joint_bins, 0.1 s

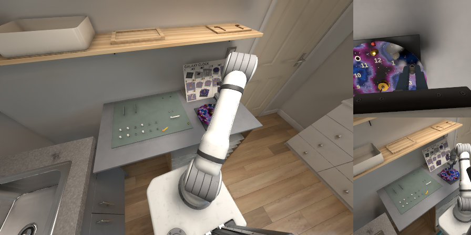R joints 44 46 86 0 48 -40, 499 -430 58, 1 0 -100, -8 -100 0, 12. Torso joints 578. Base. Head -21 50. Camera -4 122 705, 60 -23 -76, -36 -93 0

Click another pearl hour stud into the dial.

128 129 128 128 127 128 1 128 128 128 128 128 128
